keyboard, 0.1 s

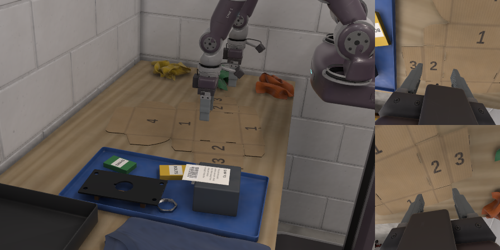R 200 554 1543, 1 100 -3, 18 3 98, 68. L 90 555 1248, 1 100 3, 19 -3 98, 68. Base. Camera 1476, 2 44 90, 100 -6 0

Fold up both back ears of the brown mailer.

R> a29 f6 w5 q1 x4 L> a10 f7 s4 q2 x5
